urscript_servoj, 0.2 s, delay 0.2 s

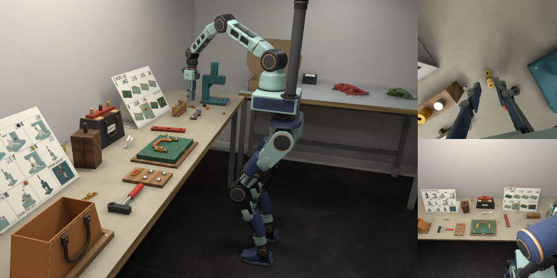R joints 21 58 -11 72 13 51 -20, 574 -274 65, -1 1 -100, -25 -97 -1, 34. Torso joints 367. Base. Camera -225 1858 638, 28 -89 -35, -95 -31 4
servoj([0.3618, 1.0182, -0.1887, 1.2623, 0.2192, 0.8924, -0.3547])
rq_move(191)
set_torso([0.367])
set_base([0.000, 0.000, 0.0000])

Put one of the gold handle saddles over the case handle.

servoj([0.3633, 1.0234, -0.1867, 1.2690, 0.2200, 0.8752, -0.3586])
set_base([0.000, 0.000, -0.0001])
